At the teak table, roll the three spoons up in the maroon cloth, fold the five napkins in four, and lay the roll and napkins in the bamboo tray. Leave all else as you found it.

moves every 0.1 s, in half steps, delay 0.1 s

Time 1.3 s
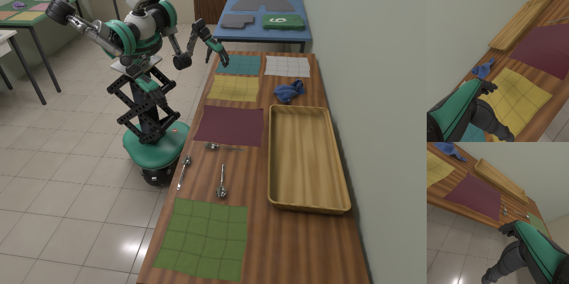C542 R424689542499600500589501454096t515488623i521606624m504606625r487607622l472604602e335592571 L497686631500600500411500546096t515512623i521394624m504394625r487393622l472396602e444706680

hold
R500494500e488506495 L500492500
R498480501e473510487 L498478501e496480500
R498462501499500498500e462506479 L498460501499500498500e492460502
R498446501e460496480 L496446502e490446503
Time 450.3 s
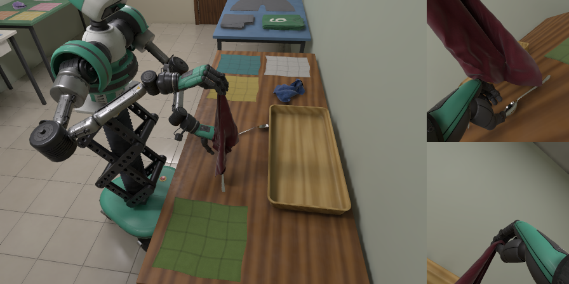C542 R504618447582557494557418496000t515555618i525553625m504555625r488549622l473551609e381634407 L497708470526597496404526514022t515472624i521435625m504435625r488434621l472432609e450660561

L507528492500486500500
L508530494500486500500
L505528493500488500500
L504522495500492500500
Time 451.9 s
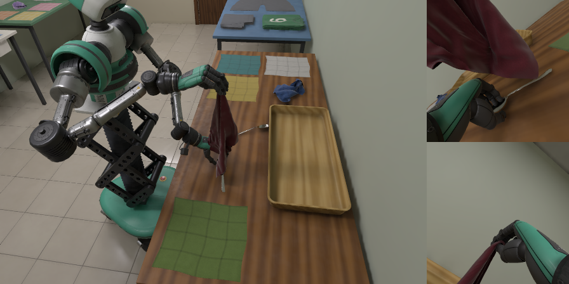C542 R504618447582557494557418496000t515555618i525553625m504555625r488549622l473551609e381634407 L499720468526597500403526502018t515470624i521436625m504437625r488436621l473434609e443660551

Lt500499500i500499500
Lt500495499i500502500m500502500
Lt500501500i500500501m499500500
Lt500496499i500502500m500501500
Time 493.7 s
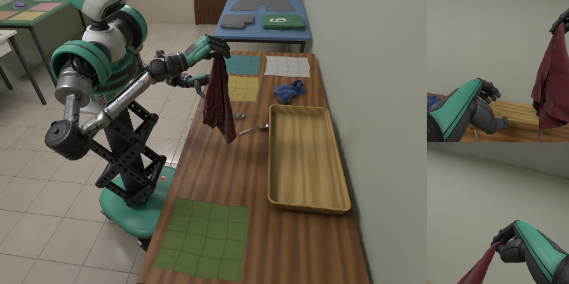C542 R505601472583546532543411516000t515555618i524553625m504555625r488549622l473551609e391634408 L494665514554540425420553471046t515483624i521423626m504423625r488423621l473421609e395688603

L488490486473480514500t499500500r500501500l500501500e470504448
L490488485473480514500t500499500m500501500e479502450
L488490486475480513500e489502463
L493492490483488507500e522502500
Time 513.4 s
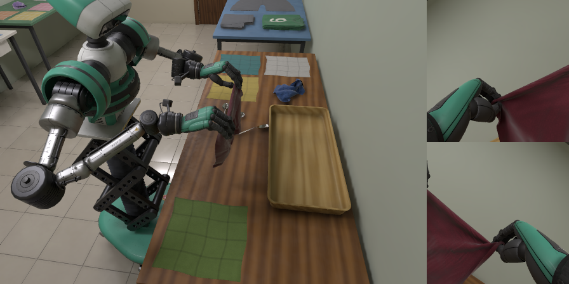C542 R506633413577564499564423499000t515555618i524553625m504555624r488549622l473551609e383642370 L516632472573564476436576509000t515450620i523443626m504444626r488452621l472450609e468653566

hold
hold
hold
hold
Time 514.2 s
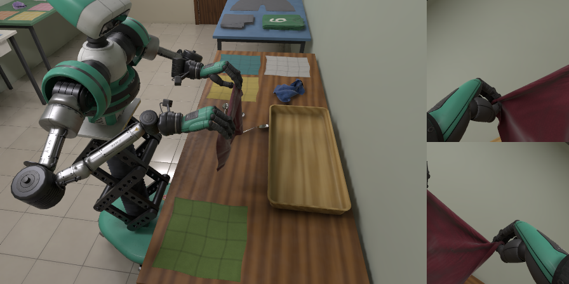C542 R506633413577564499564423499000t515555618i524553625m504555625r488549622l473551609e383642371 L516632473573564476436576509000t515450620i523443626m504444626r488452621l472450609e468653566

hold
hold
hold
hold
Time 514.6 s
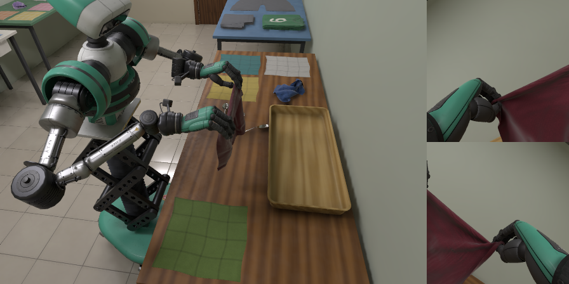C542 R506633413577564499564423499000t515555618i524553625m504555624r488549622l473551609e383642371 L516632473573564476436576509000t515450620i523443626m504444626r488452621l472450609e468653566

hold
hold
hold
hold
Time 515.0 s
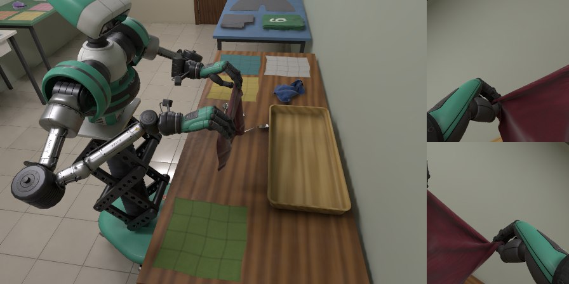C542 R506633413577564499564423499000t515555618i524553625m504555624r488549622l473551609e383642371 L516632473573564476436576509000t515450620i523443626m504444626r488452621l472450609e468653566

hold
hold
hold
hold
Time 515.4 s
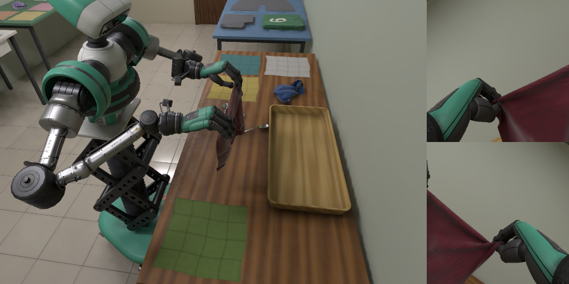C542 R506633413577564499564423499000t515555618i524553625m504555624r488549622l473551609e383642371 L516632473573564476436576509000t515450620i523443626m504444626r488452621l472450609e468653566

hold
hold
hold
hold
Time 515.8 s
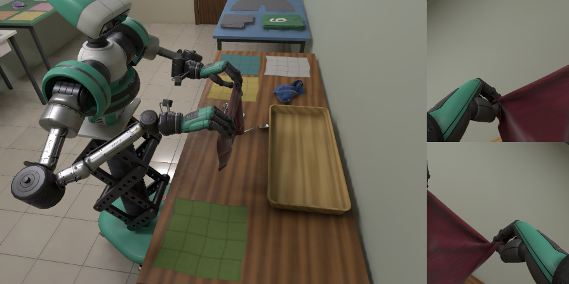C542 R506633413577564499564423499000t515555618i524553625m504555624r488549622l473551609e383642371 L516632473573564476436576509000t515450620i523443626m504444626r488452621l472450609e468653566

hold
hold
hold
hold
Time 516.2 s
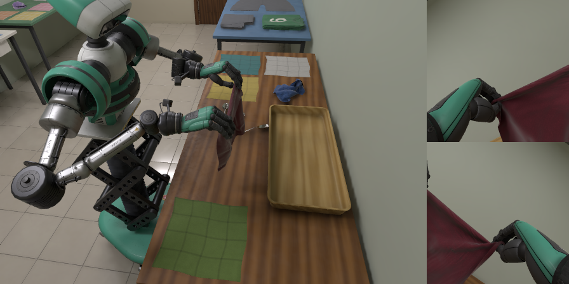C542 R506633413577564499564423499000t515555618i524553625m504555624r488549622l473551609e383642371 L516632473573564476436576509000t515450620i523443626m504444626r488452621l472450609e468653566

hold
hold
R504500503 L504500503
R508502507 L508502507
R517504511 L517506511503502501500
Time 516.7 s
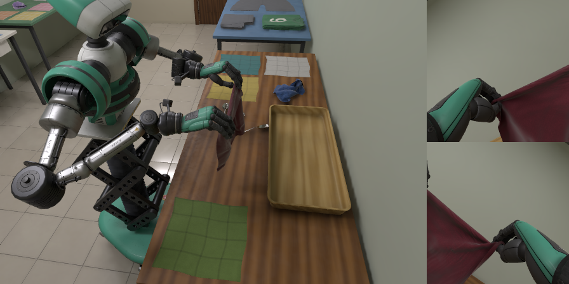C542 R507633413577564499564423499000t515555618i524553625m504555624r488549622l473551609e383642371 L516632473573564476436576509000t515450620i523443626m504444626r488452621l472450609e468653567

R524506517499500503500 L524508517
R530508523 L532510522504502503500
R534510527500500504500 L534512525504502503500
R540514529 L538514530505502502500
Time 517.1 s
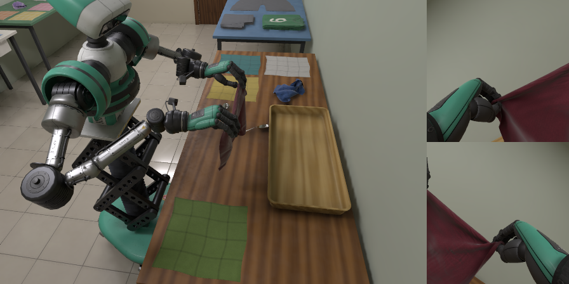C542 R511634416576565498565424499000t515555618i524553625m504555625r488549622l473551609e390643371 L520634476572565477436576511000t515450620i523443626m504444626r488452621l472450609e467652570

R544514531499500503500 L541514531505504502500
R542516532499498503500 L544516531504504503500
R542516532500498504500 L543516530504504503500e493486533
R540518529500500504500 L542520528505502502500
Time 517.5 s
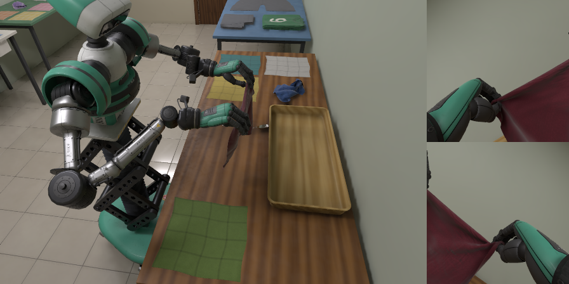C542 R519637422574567498567426499000t515555618i524553625m504555625r488549622l473551609e402652376 L528637481571567477435574515000t515450620i523443626m504444626r488452621l472450609e465651577

R537518528 L538520525505502502500
R533520524499500503500 L533520524504502503500
R526520520500500504500 L527520522504502503500
R519518515 L519520515504502503500
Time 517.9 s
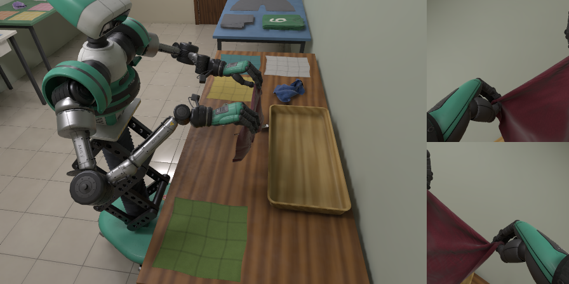C542 R527641427572569498569428499000t515555618i524553625m504555625r488549622l473551609e411657382 L536641487569569479434572519000t515450620i523443626m504444626r488452621l472450609e464649582

R512520510501500502500 L514520509502502504500
R505520504501500502500 L505520504
R500522500500500504500e496498497 L499522503501500502500
R496522500 L496524500501500502500
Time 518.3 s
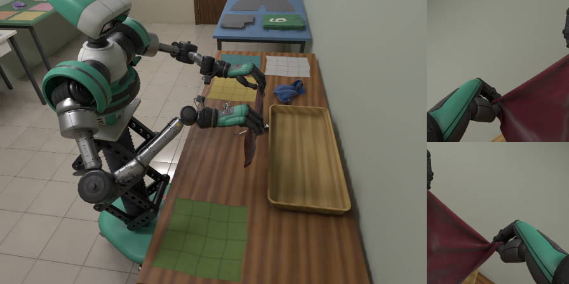C542 R530646430571571498570429499000t515555618i524553625m504555624r488549622l473551609e413659384 L539645489567571479432571521000t515450620i523443626m504444626r488452621l472450609e463649584

R494524501 L494524501501500502500
R492526502501500502500 L491526500501500502500
R490526503 L489528501501500502500
R489528501499500503500 L489528501501500502500
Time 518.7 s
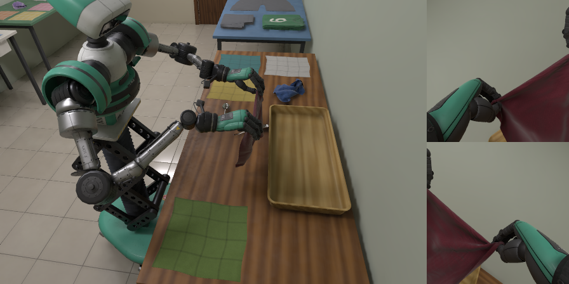C542 R529651430570572499572430499000t515555618i524553625m504555625r488549622l473551609e411660384 L538651489567572479431570521000t515450620i523443626m504444626r488452621l472450609e461651584

R488530502499500503500 L488528502501500502500e494504505
R487530500 L488530502500500504500
R485532501501500502500 L486532503
R486532503500500504500 L486532503502500504500
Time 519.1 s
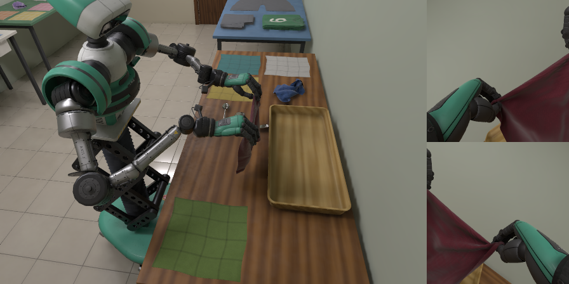C542 R526656430569573498573431499000t515555618i524553625m504555624r488549622l473551609e408662384 L536657490565573480430568521000t515450620i523443626m504444626r488452621l472450609e460652585

R484532504 L483532502
R481534503500500504500 L481532503502500504500
R477536503 L478536505
R473536505500500504500 L473538505500500504500
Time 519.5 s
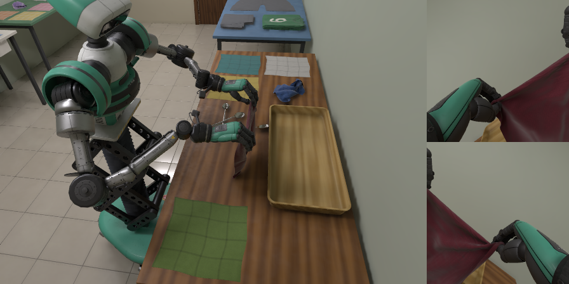C542 R523663431567574499574433499000t515555618i524553625m504555624r488549622l473551609e404663384 L533663490564574480429567522000t515450620i523443626m504444626r488452621l472450609e457655586

R469540505500500504500e473500496 L469538505501500506500
R464540505501500506500 L464540505
R459542508501500506500 L459542508503500505500e484506513
R455544508499500507500 L455544508503500505500e482506514
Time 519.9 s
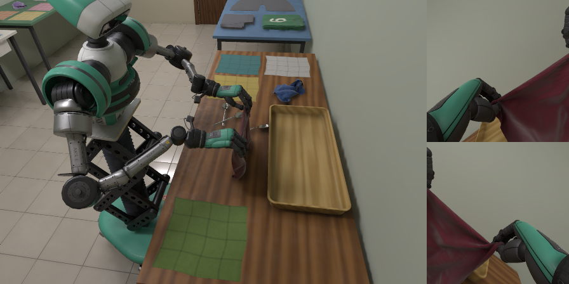C542 R517671432565576499576435499000t515555618i524553625m504555624r488549622l473551609e398664383 L526671491561576480427564522000t515450620i523443626m504444626r488452621l472450609e454657588

R453544509499500507500 L452542507503500505500
R452544507499500507500 L452544507503500505500
R450544508501500506500 L450544508502500508500
R450542508501500506500 L450542508502500508500
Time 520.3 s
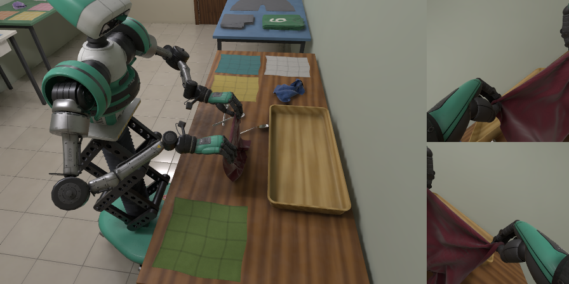C542 R508680433561579499579439499000t515555618i524553625m504555624r488549622l473551609e391664383 L517680493559579482425561523000t515450620i523443626m504444626r488452621l472450609e449659591

R450540508499500507500 L450540508501500506500
R450540508499500507500 L450542508503500505500
R450538508499502507500e465492498 L450538508503500505500
R455536508501500506500e469490496 L455536508503500505500
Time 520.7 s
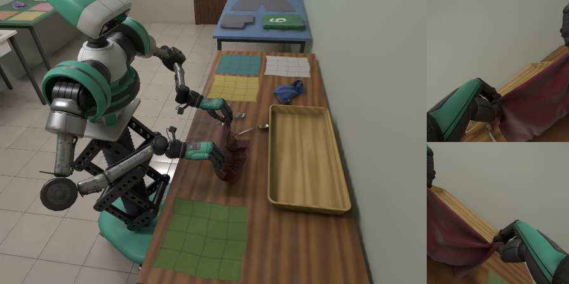C542 R497688435558582499582442499000t515555618i524553625m504555624r488549622l473551609e382663383 L507689494555582483422558524000t515450620i523443626m504444626r488452621l472450609e444662593

R456534507501500506500e471490497 L456532507501500506500e486502507
R458532506499500507500e472490499 L458532506501500506500
R456530507e473490500 L458530506501500506500
R456530507501500506500 L456532507504500507500
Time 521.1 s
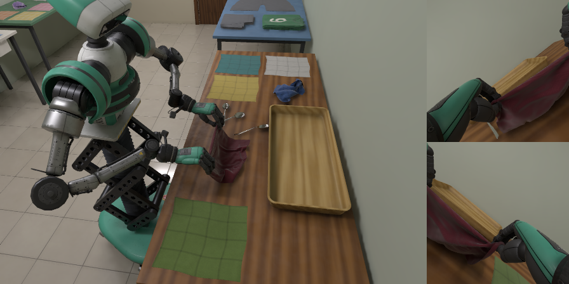C542 R488695436554584499584446499000t515555618i524553625m504555624r488549622l473551609e376661382 L498695496552584483420555525000t514450620i523443626m504444626r488452621l472450609e441663595

R455532508501500506500 L455530508504500507500
R454530506499500507500 L453530509503500505500
R450532508499500507500 L453530509501500506500
R453530509499500507500 L453530509501500506500
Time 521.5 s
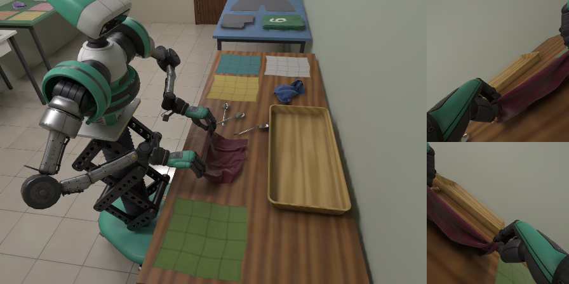C542 R479702438551586499586449499000t515555618i524553625m504555624r488549622l473551609e370659382 L488702497548586485418551526000t514450620i523443626m504444626r488452621l472450609e437664596

R453528509499500507500 L452528507502500508500
R455528508499500507500 L454528506
R456526507501500506500 L458524506503500505500e488504502
R463524506501500506500 L463524506503500505500e492502502
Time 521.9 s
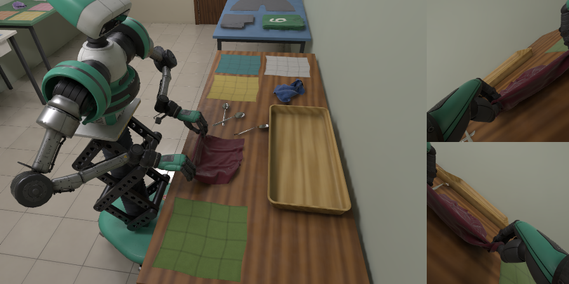C542 R469708439547588499588453499000t515555618i524553625m504555624r488549622l473551609e365657383 L479708499545588486416547526000t514450620i523443626m504444626r488452621l472450609e432665597

R467520506501500506500 L467520506503500505500
R471516504 L471518506
R475512504500500504500e494490497 L476514506500500504500
R481510503e499494498 L483510502
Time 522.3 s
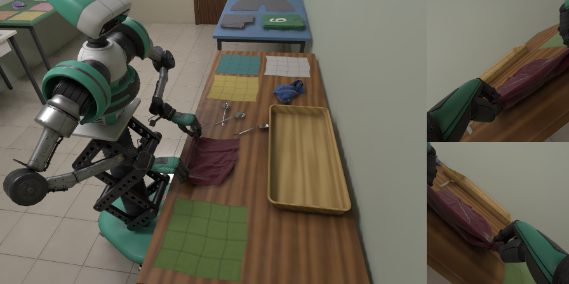C542 R462712440544590499590456499000t515555618i524553625m504555624r488549622l473551609e361655383 L472712500542590487414544527000t514450620i523443626m504444626r488452621l472450609e430666598

R489508501 L489506501
R496504500 L494502501
L498500501
hold
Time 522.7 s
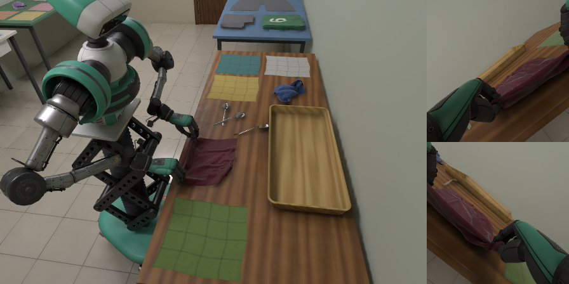C542 R460714441543590499590457499000t515555618i524553625m504555624r488549622l473551609e361654383 L469714500541590487414543526000t514450620i523443626m504444626r488452621l472450609e429666598

hold
hold
hold
hold
L500500500
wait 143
B496498500
B485495500
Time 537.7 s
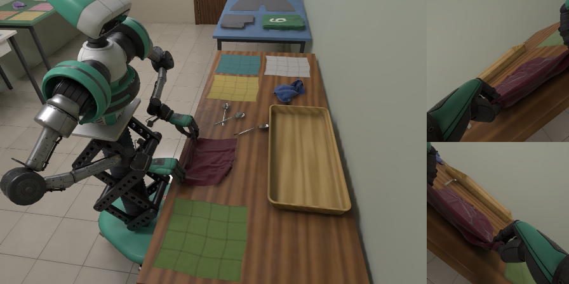C542 R460714441543590499590457499000t515555618i524553625m504555624r488549622l473551609e361654383 L469714500541590487413543526000t514450620i523443626m504444626r488452621l472450609e429666598

B471491500
B463488501
B465489501
B477493501
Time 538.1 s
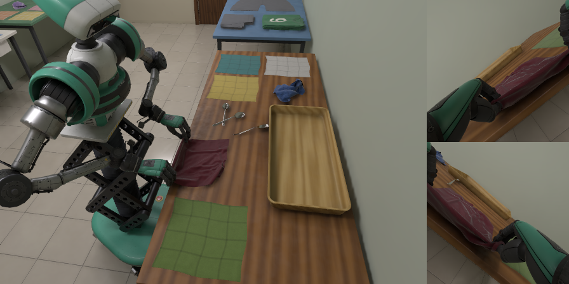C542 R448713439543590499590457499000t515555618i524553625m504555624r488549622l473551609e351654381 L457714498541590487413543526000t514450620i523443626m504444626r488452621l472450609e419666597

hold
hold
hold
hold
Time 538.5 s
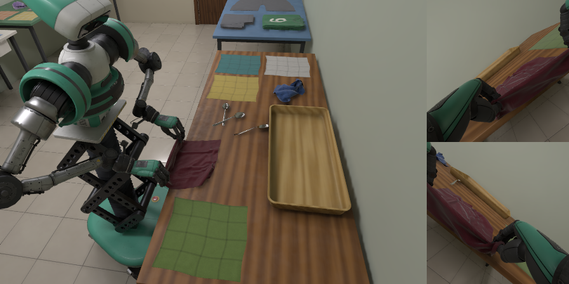C542 R445714439542591499591458499000t515555618i524553625m504555624r488549622l473551609e345654380 L454714498540591487413542526000t514450620i523443626m504444626r488452621l472450609e413666596

hold
hold
hold
hold
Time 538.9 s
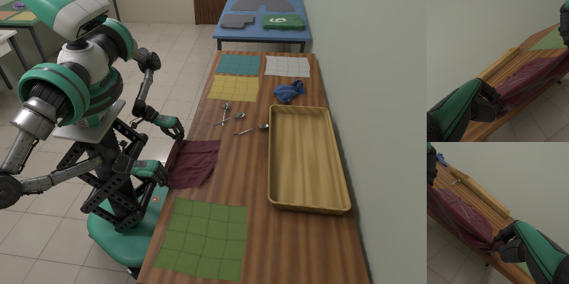C542 R443713438543590499590457499000t515555618i524553625m504555624r488549622l473551609e345654380 L453713498541590487414543526000t514450620i523443626m504444626r488452621l472450609e413666596

hold
hold
hold
hold
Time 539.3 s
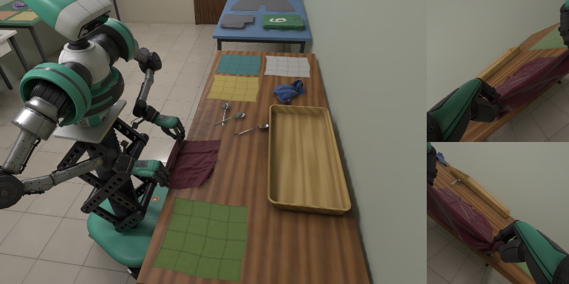C542 R444714439543590499590457499000t515555618i524553625m504555624r488549622l473551609e345654380 L453714498541590487413543526000t514450620i523443626m504444626r488452621l472450609e413666596

hold
R500502500501500502500 L500504500501500502500
R500504500500500504500 L496506502502500504500
R500508500500500504500 L494512501504500507500
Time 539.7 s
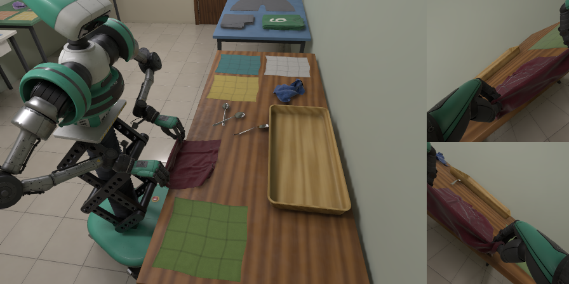C542 R444714439542591500591458499000t515555618i524553625m504555624r488549622l473551609e345654380 L453714498540591487413542526000t514450620i523443626m504444626r488452621l472450609e413666596

R503512501499500507500 L491516500503500510500
R503516501500500509500 L489518501503500510500
R502514499500500509500 L489518501504500512500
R500512500501500506500 L492516502503500510500
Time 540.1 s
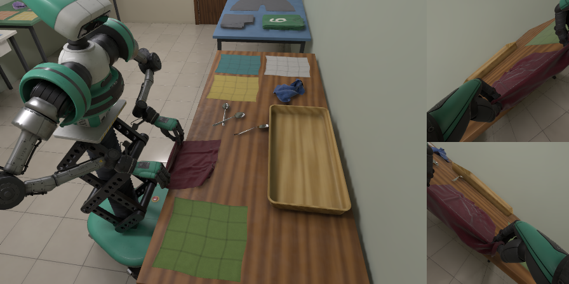C542 R444717439537593499593463499000t515555618i524553625m504555624r488549622l473551609e347655380 L451717498534593489411536527000t514450620i523443626m504444626r488452621l472450609e413667595

R500508500500500504500 L494514501502500508500i497524489
L494510501503500505500t504484491i497518492m501509495r500497500l500497500
L496506500503500505500t502500500i498508497m501504498r500494500l500495500
L498504501t501517504i500496499m501494499r500490500l500488500
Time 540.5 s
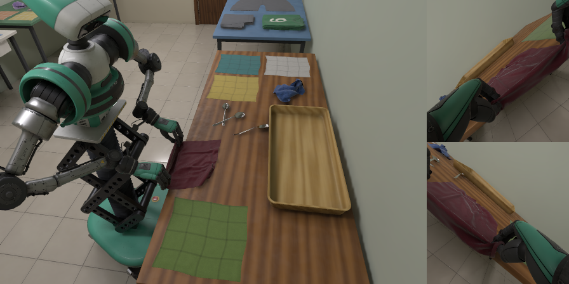C542 R444718439535594499594465499000t515555618i524553625m504555624r488549622l473551609e347656380 L450720498529595491409531528000t513450620i521443626m503444626r488451621l472449609e413667595

L500502500502500504500t502514504i500500499m500499499r500493500l500495500
L500502500t502520504i500494499m500494499r500491500l500490500
L500502500499500503500t501507501i500497500m500498500r500496500l500496500
L498502501t500508500i500493500m500493500r500492500l500492500
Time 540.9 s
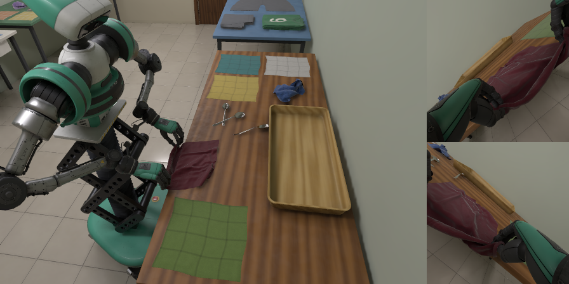C542 R444718439535594499594465499000t515555618i524553625m504555624r488549622l473551609e347656380 L449721498527596492408529528013t515468624i521440625m504440625r488440621l472439609e413668594

L498500501501500502500t499500500i500498500m500498500r500497500l501497500
L498496501t499506500i500493500m500493500r500493500l501492500
L501490502t500502500i500498500m500498500r500497500l500497500
L503484505t500507500i500493500m500493500r500493500l500492500
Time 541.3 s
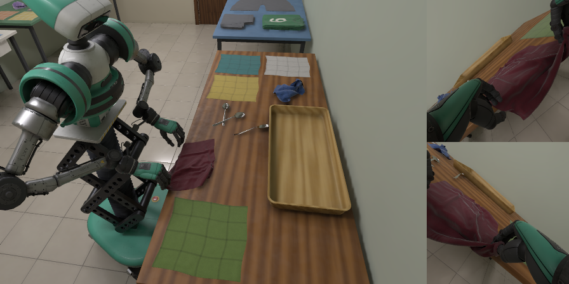C542 R444718439535594499594465499000t515555618i524553625m504555624r488549622l473551609e347656380 L449721499526596492408528528023t515472624i521434625m504434625r488434621l473432609e413668595

L501476506t500501500i500498500m500498500r500498500l500499500
L501474506t500506500i500493500m500493500r500494500l500494500
L501474506t500502500i500498500m500498500r500498500l500499500
L508474507t500506500i500495500m500495500r500495500l500495500
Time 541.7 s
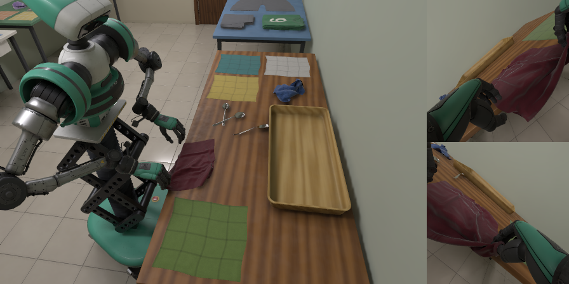C542 R444718439535594499594465499000t515555618i524553625m504555624r488549622l473551609e347656380 L449716500526596492408528528034t515477624i521429625m504428625r488428621l472427610e413666596

L516470505499500498500t500502500i500499500m500499500r500498500l500498500
L525470505498500496500r500499500
L529470503498500496500t500498500r500502500l500502500e517484507
L528476501500500496500t501494499i500502500m500501500
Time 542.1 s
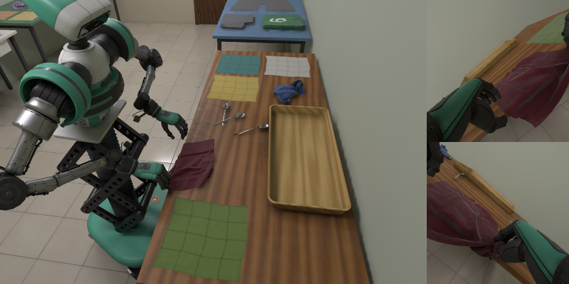C542 R444718439535594499594465499000t515555618i524553625m504555624r488549622l473551609e347656380 L453711501528596491409529528039t515480624i521427625m504426625r488426621l472424610e414664598

L521482501t500499500m500502500l500501500
L512490501499500498500t500496500i500502500m500501500
Lt500502500i500501500m500501500
hold
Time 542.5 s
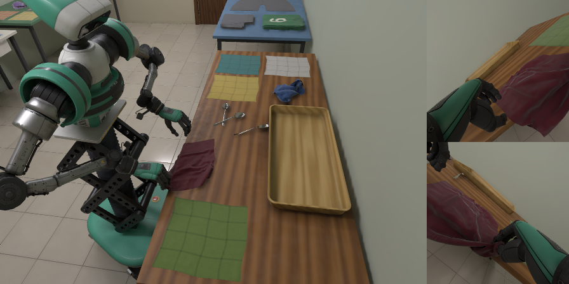C542 R444718439535594499594465499000t515555618i524553625m504555624r488549622l473551609e347656380 L457707501529595491409531528033t515476624i521429625m504428625r488428621l472425610e417662598

Lt500502500i500499500
hold
R500502500501502502500
R497504499
R494506501499500503500
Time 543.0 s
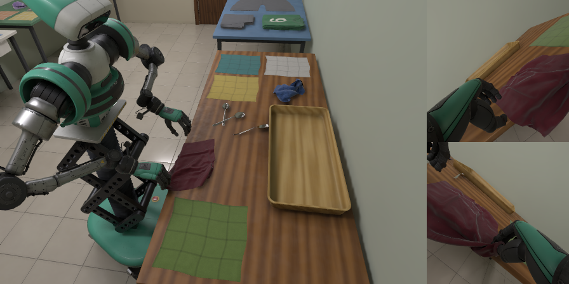C542 R444718439534594500594466498000t515555618i524553625m504555624r488549622l473551609e348656380 L457707501530595491409531528035t515478624i521428625m504428625r488428621l472425610e417662598

R491510500499500503500
R489510501500500504500
R491510500500500504500
R494506501500500504500t504516490i495483492m500492496r500501500l500501500
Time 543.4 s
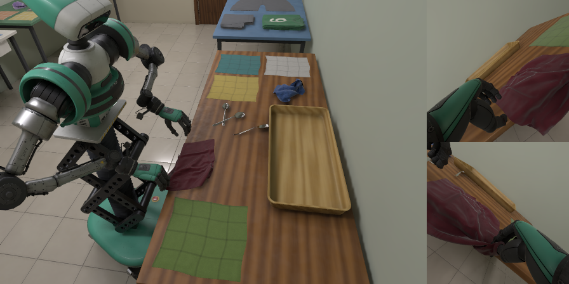C542 R443720439533595499595467498000t515555618i524553625m504555624r488549622l473551609e347656381 L457707501530595491409531528035t515478624i521428625m504428625r488428621l472425610e417662598

Rt502502498i496491495m500497498r500505500l499505500
R497500499499500503500t501485505i497501499m500503500r500508500l499509500
R497498499499500503500t501474506i498511500m500510501r500511500l500511500
Rt502475507i497508501m500506501l500507500
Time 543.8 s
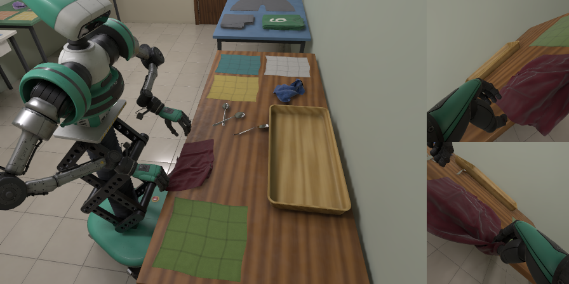C542 R442721439530595499595470498000t514554618i523553625m504555624r488553622l472555609e347656381 L457707501530595491409531528035t515478624i521428625m504428625r488428621l472425610e417662598

R500500500501500502500t503468506i497512500m500510501r500510500l500509500
R500500500502500504500t500490501i499504500m500502500r500504500l500504500
Rt499494500i500507500m500507500r500508500l500508500
R503494501499498503500t499495499i501509500m500510500r500510500l500511500
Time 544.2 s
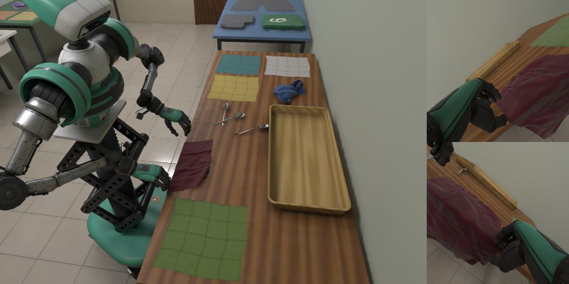C542 R441721439529596500596471498025t516524625i520565625m504564625r488565622l472566609e348656380 L457707501530595491409531528035t515478624i521428625m504428625r488428621l472425610e417662598

R505488502499496503500t500494500 L499500503499502498500
R510478502499494503500 L497502506499504498500
R514470502499492503500t500498500 L497504511498506496500
R517466502500490504500 L496504513498508496500
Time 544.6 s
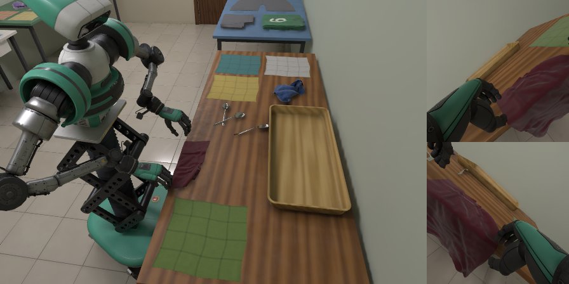C542 R442719439527596500596473500039t515520624i521574625m504574625r488574622l472577609e350654379 L457708502530595490410532529035t515478624i521428625m504428625r488428621l472425610e416661599

R520472503500488504500 L496504518497510495500
R519482506500486504500 L495506521496510493500
R517490511500484504500 L494508523496512493500
R516496517499484503500 L492508524495514494500
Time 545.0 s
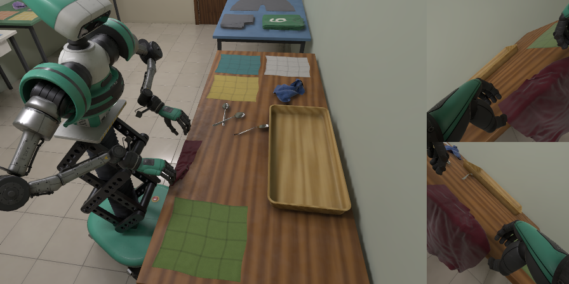C542 R446713440524597502597476508040t515519624i521574625m504574625r488575622l472577609e355652375 L456708505533593487413536534035t515478624i521428625m504428625r488428621l472425610e414656604

R517498523499482503500 L492508527494516492500
R518498529498480505500 L492510529494516492500
R519498535498478505500 L492510529495516491500
R520500539497476506500 L492510529495516491500
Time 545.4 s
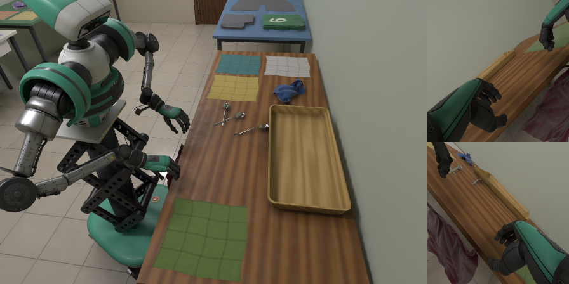C542 R449713444521598504596479520040t515519624i521574625m504574625r488575622l472577609e360654375 L454710510536591480419542541035t515478624i521428625m504428625r488428621l472425610e411647610

R520500543497476506500 L491510530494516489500
R522498547497474506500 L492510531494516492500
R521498550497474506500 L491510530494516492500
R522498554497474506500 L492510529495516491500
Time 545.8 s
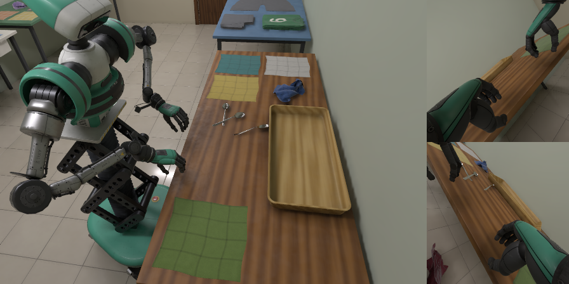C542 R453713452516599504592484537040t515519624i521574625m504574625r488575622l472577609e368660378 L453712515539588472427548548035t515478624i521428625m504428625r488428621l472425610e408639614

R522500554497474508500 L492510527496514493500
R521498557497472506500 L492508524496514493500
R521498557497472506500 L495506521495512494500
R519498558498472505500 L497506520495510496500
